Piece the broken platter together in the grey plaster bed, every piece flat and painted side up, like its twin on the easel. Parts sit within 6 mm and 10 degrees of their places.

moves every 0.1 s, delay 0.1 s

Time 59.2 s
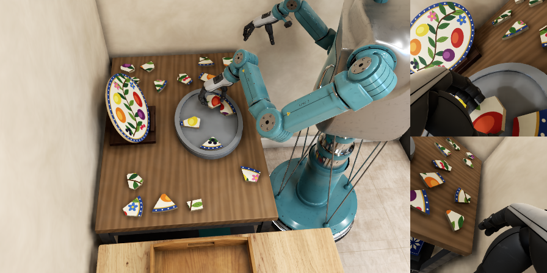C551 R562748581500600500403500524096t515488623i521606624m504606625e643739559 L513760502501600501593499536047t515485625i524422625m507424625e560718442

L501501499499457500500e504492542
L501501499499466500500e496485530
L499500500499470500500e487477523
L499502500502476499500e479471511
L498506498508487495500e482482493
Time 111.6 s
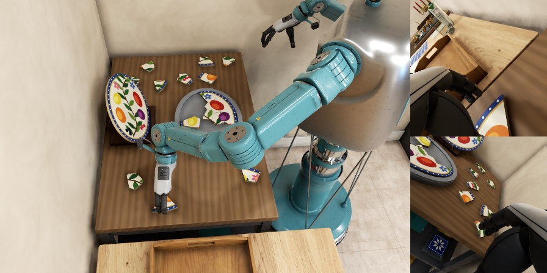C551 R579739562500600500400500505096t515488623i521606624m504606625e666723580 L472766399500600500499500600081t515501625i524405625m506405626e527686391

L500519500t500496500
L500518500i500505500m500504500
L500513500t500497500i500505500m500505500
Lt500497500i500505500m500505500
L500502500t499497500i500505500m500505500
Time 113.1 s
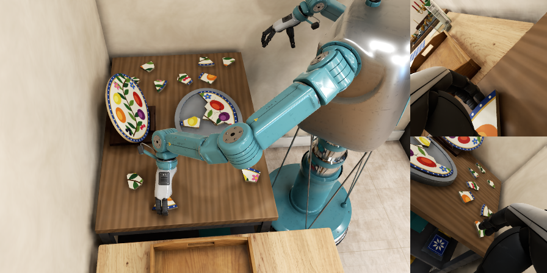C551 R579739562500600500400500505096t515488623i521606624m504606625e666723580 L472774399500600500499500600063t515497625i524416625m506422625e527690394

Lt501493500i500504500m500502499
Lt501488500i499505500m500504499
Lt500490500
Lt500490500i499505500m500507499
Lm500508499
Lt500490500
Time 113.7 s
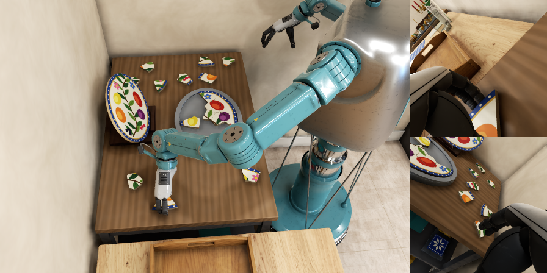C551 R579739562500600500400500505096t515488623i521606624m504606625e666723580 L472774399500600500499500600058t515494625i523420626m506422625e527690394

hold
L500499501
L500489501500501500500
L500478502500503501500
L503472510500509501500
L507472522500515501500
L510479531499518500500
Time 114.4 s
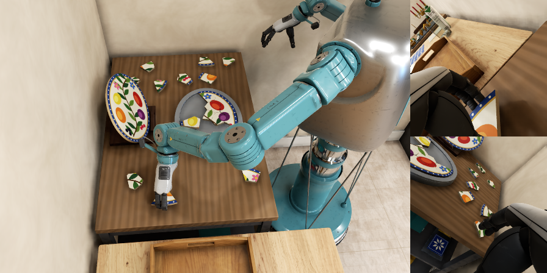C551 R579739562500600500400500505096t515488623i521606624m504606625e666723580 L473764402499600500508500600058t515494625i523420626m506422626e528684389

L511488537499518500500
L511496539500518501500
L511499539500518501500t499489499i500504499
L512500539499518500500
L512500540499518500500e494506511
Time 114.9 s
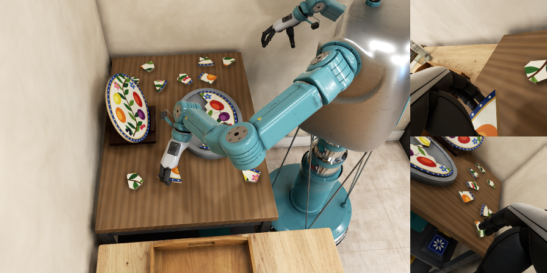C551 R579739562500600500400500505096t515488623i521606624m504606625e666723580 L479760422497600499541502591058t515494624i523420625m506422626e528685391

L512500540499518501500
L511500540499519501500
L511500540499518500500
L512500540499518500500
L512500540500518500500
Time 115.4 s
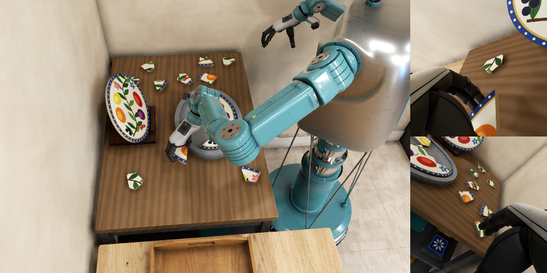C551 R579739562500600500400500505096t515488623i521606624m504606625e666723580 L485760444496600498570505572058t514494624i524421625m506422626e524690398

L512500539499518501500
L511500539499518501500e494508519
L511501539499518500500e493506520
L510506534499517500500
L508511527499515500500
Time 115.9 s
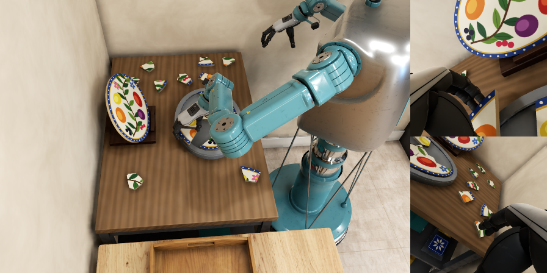C551 R579739562500600500400500505096t515488623i521606624m504606625e665723580 L491760465494600497589506544058t514494624i524421625m506422626e521695408

L505509515500509500500
hold
hold
L500500499500500500500
hold
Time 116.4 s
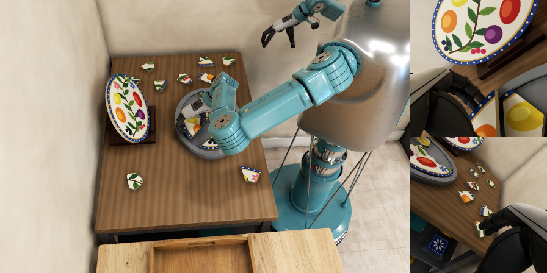C551 R579739562500600500400500505096t515488623i521606624m504606625e665723580 L492763471494600497594507534058t514494624i524421625m506422626e522697410

L499503500500499500500
L499506500500498500500
L500508500
L500508500
L500505500
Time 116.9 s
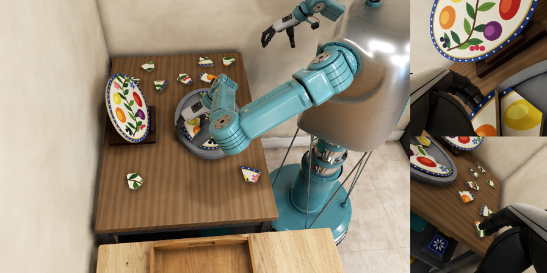C551 R579739562500600500400500505096t515488623i521606624m504606625e665723580 L492766471494600497593507536058t514494624i524421625m506422626e522698411

hold
hold
L500501500t501492500i500502500m500506498
Lt500497500i500501500m500502499
L500501500t500501500i500499500m500499500
L500498500t500501500i500499500m500498500
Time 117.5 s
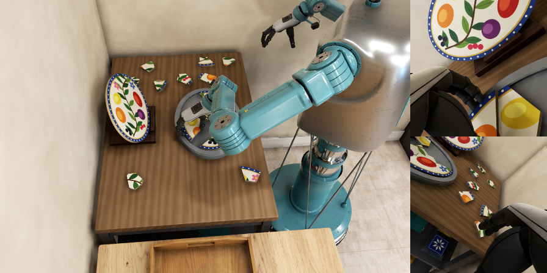C551 R579739562500600500400500505096t515488623i521606624m504606625e665723580 L492767471494600497593507536060t514495624i524420625m506422625e522699411

L500488502t500502500i500498500m500498500
L499479507499502500500t500502500i500497500m500497500
L498482525499508499500t500506500i500491500m500488500
L496490543500512499500t500510500i500486500m500484500e492500528
L494496553500513499500t501509500i500486500m500485500e492502537
